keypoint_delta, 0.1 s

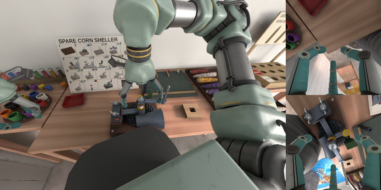R -8 263 244, 1 100 3, 77 -3 63, 123, tips 0 -69 147, 61 35 147, -61 35 147. L -386 282 164, -1 100 1, 99 1 11, 45, tips 0 30 146, 27 -15 147, -26 -16 146. Base. Head -22 47. Camera 430, 0 73 68, 100 0 0

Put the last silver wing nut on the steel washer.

R502490520509500517491500482t500504500i489494500m510494500 L500500500504500500495500499t500500500i500500500m500500500 B500500500
